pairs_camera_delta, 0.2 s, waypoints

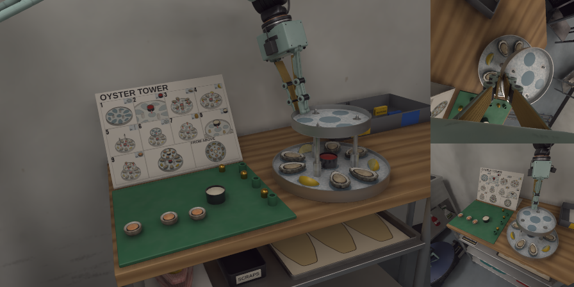R 254 -109 1045, 29 95 8, 54 -10 -84, 10. Base. Camera 505, -9 -92 -38

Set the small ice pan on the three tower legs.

position x=+1 y=+1 z=-1 rotation rx=-0.4 ry=+0.0 rz=+0.3 grip=+17 | base forward=+0 left=+0 turn_left=+0.0
